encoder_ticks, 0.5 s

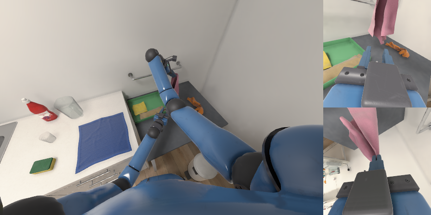R joints -14 59 59 -46 -111 -91, 725 -209 1164, 16 -65 -74, 98 -1 22, 2. L joints -36 5 87 -15 -10 15, 582 -133 956, 83 -54 -13, -55 -84 1, 36. Torso joints 703. Base. Head -10 52. Camera 104 -13 1622, 60 -11 -79, -17 -98 0
1889,2720,2723,1529,790,1015,2,1643,2110,3036,1882,1936,2218,36,703,0,0,2048,1933,2641

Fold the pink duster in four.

1889,2720,2723,1528,788,1015,0,1676,2179,2936,2285,1975,1809,26,703,0,0,2048,1933,2641
